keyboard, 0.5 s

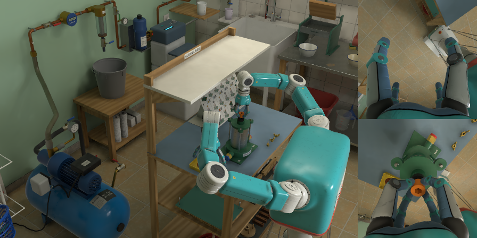R 336 1234 1934, -2 100 0, 63 1 -77, 21, tips 0 -16 123, 18 0 123, 0 18 123, -17 0 123. L 134 1174 1462, 0 100 0, 47 0 88, 126, tips 0 73 123, 73 0 123, 0 -73 123, -73 0 123. Base. Camera 1486, 0 55 84, 100 0 0

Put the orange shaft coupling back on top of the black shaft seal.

R> f9 x15 index 0 -1 0 ring 1 -1 -1
